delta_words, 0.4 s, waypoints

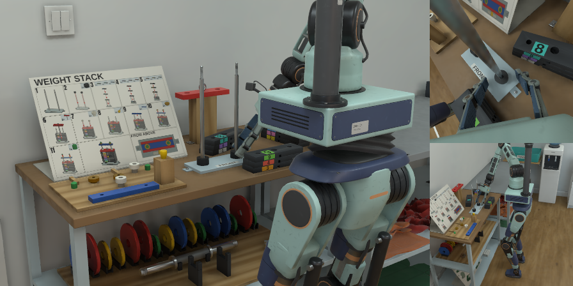R 74 471 1616, -57 82 -5, -7 1 100, 75. Base. Camera 502, 0 27 96, 100 0 0

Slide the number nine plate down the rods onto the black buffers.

R right 57 up 60 away 5 ccw 11 tipleft 9 B500500500
